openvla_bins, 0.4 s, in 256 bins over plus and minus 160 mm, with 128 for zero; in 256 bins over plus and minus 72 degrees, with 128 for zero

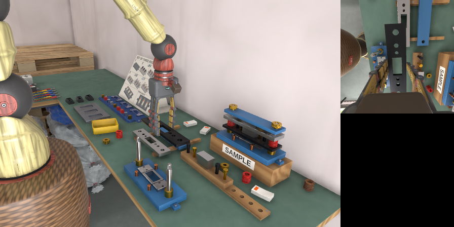R -25 46 924, -1 92 40, 83 -21 51, 55. Base. Camera 570, 2 -92 -38

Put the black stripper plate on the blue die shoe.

106 148 67 128 128 128 84 128 128 128
